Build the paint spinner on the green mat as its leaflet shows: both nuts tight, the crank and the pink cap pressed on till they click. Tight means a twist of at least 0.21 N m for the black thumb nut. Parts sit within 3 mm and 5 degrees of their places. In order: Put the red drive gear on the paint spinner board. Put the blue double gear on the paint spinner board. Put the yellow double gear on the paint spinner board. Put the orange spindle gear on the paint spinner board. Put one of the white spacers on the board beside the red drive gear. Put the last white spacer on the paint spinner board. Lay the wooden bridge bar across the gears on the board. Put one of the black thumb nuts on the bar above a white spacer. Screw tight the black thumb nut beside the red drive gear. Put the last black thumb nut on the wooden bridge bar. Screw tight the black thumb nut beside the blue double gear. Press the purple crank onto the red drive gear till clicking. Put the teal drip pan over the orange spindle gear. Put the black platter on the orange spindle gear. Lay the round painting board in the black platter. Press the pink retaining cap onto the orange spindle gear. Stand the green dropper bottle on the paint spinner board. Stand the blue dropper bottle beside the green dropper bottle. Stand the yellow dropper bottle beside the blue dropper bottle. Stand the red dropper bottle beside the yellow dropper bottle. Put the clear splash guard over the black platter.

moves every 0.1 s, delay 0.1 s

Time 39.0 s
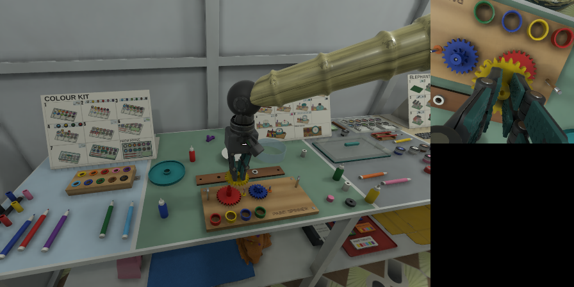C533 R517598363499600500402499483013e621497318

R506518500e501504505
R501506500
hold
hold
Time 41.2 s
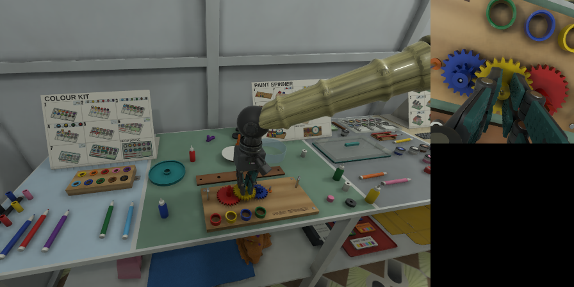C534 R522613363500600500401500483013e622502322

hold
hold
R501501500
R501502500500500499516
hold
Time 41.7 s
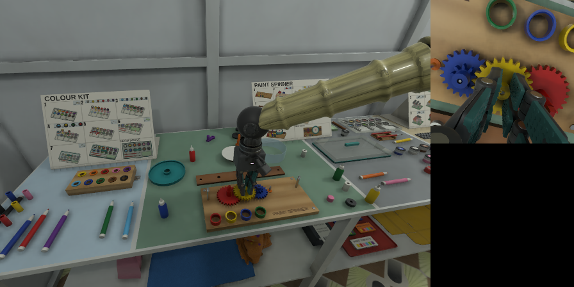C534 R522613363500600500401500483016e622502322

hold
hold
R499497500
R499488503
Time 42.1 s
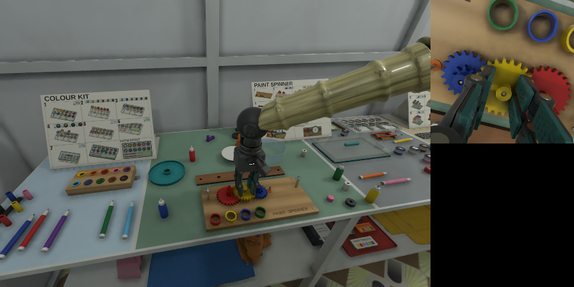C534 R523613363501600500401501483029e621501322

R500477509e504498493
R501474523e503500498
R502478538500500500507e497502505
R502487547e492504512
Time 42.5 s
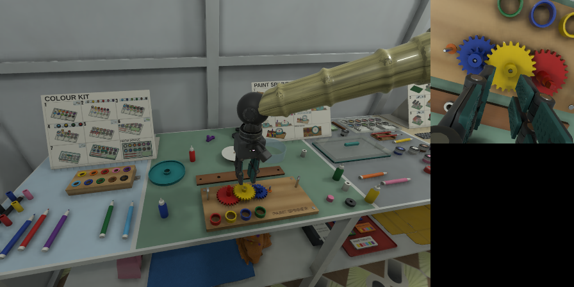C533 R523604370500600500401500483029e622501321

R502494550e489506517
R502498551e486507519
R502501552e485508520
R502503552e485509521
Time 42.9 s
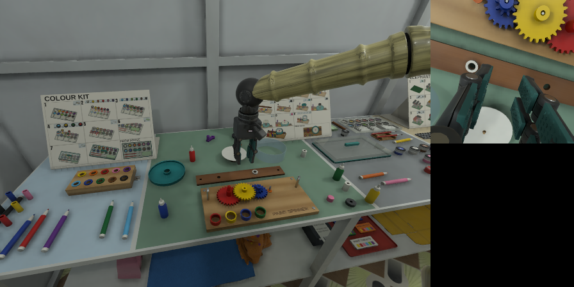C534 R524602392500600499402500483036e618503327

R502502552e484509521
R502502551e483510521
R503502551e482511521
R502502551e481512521
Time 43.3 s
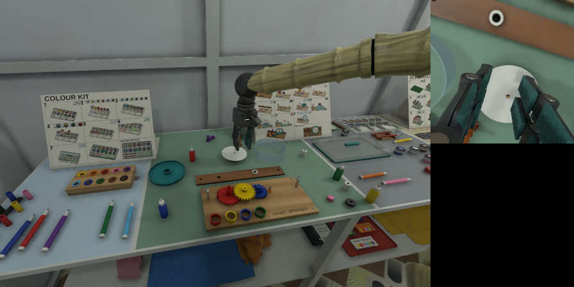C534 R526602417501600499402500483036e609509339

R502502551e480514522
R502502551e478514522
R502503549e478514521
R501502541e481514518
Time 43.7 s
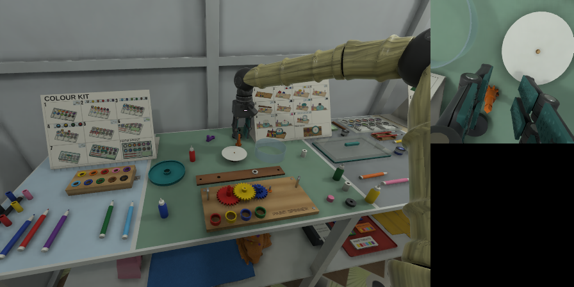C534 R526603437500600499402500483036e602514346

R501501530e486510512
R501500516
hold
hold
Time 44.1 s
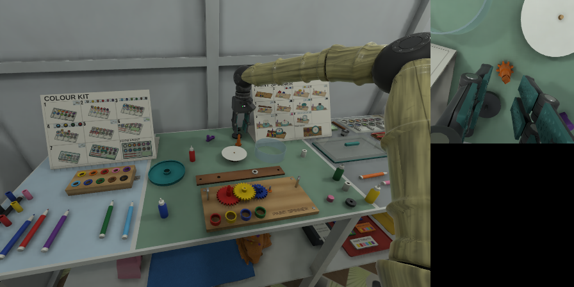C534 R527603448501600500402500483036e595519353

hold
R499507497
R498514495
R499520495
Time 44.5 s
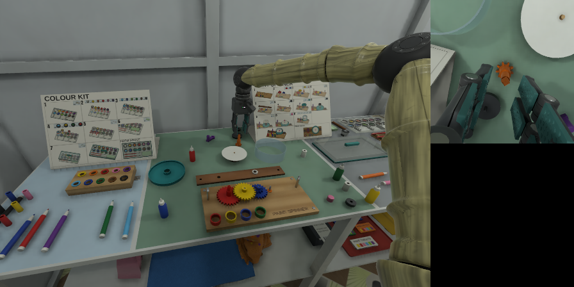C534 R527607447501600500402501483036e595519353

R499522497
R499521498
R499518499e502509504
R500512500
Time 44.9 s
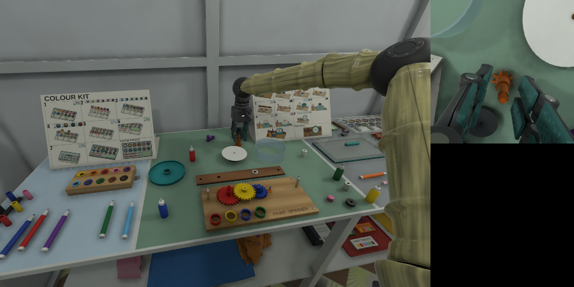C534 R527615446501600500402501483036e595521354

R501507500
R500502499501500500500
hold
hold
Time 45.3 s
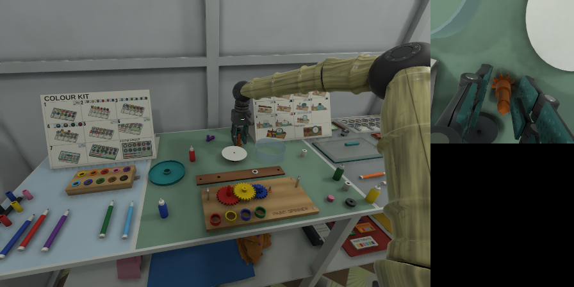C533 R527617446501600501402501483036e596523355

R499499501500500500464
hold
hold
R500500499
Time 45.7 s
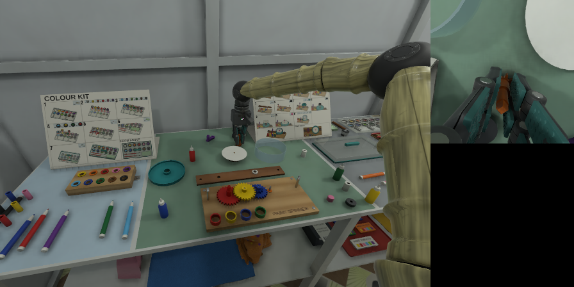C534 R527617446501600501402501483014e596523355

hold
hold
R500488497
R502476491500499500500
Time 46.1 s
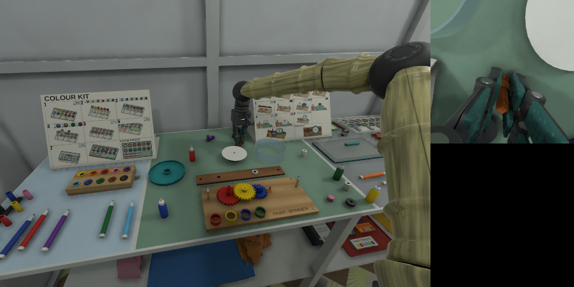C534 R527616445501600501402501483013e596522354

R505470478500497500500
R508474465500496500500e526484477
R510482457499495500500e532487475
R511490452499494500500e533489474
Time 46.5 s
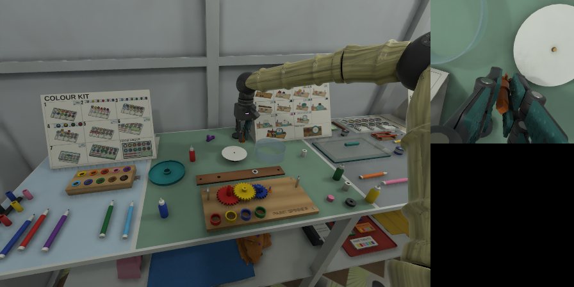C533 R529606435500600502402501478013e603516347

R511495451499494500500e532492474
R511497450499494500500e531495474
R511498450499494500500e530497474
R512498450499494500500e530498474
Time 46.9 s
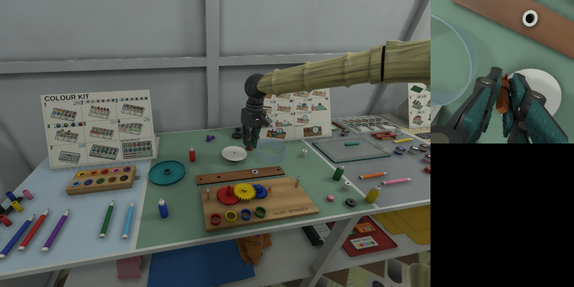C534 R535604411500600502405501468013e620512332

R512498450499494499500e530500474
R511498450499494499500e529502474
R511499450498494500500e529505473
R512498450498494500500e529507473
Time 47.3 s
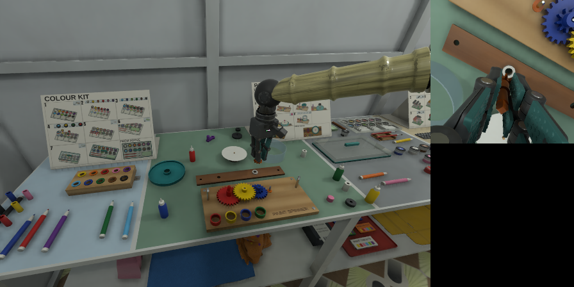C534 R539603392500600502408501461013e630512323

R512499450499494500500e528509473
R510501453499494499500e526510476
R508505463499495499500
R505508475499497500500
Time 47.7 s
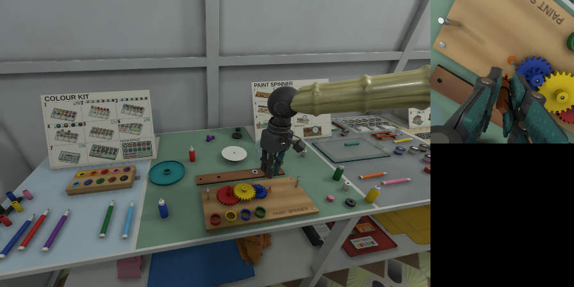C533 R544603372500600502412501453013e643516312

R502506488
R501502496
hold
hold
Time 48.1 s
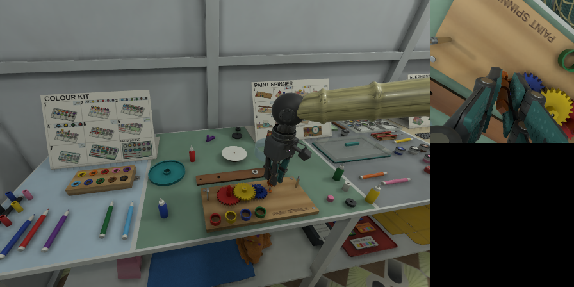C534 R545605367500600501412500452013e646518308

R499502500500499499500
R498505500499498499500
R498506500
R499506499
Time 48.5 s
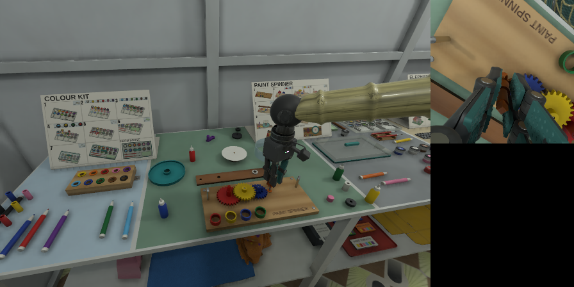C534 R545607367501600500413501450013e646518309

R500506499
R500505500
hold
hold
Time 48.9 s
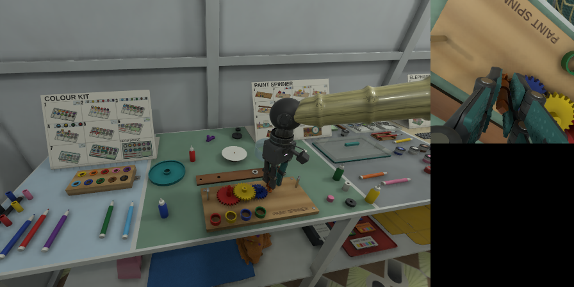C534 R545609367501600500413500450013e645518310

hold
R500503499
R500505500
R500506500
R500506499
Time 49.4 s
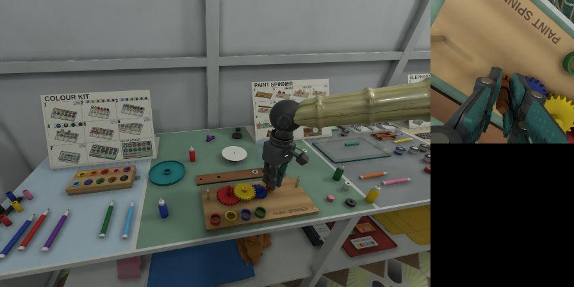C534 R545611367500600500413500450013e645518311

R500506499
R500506500e501504503
hold
hold
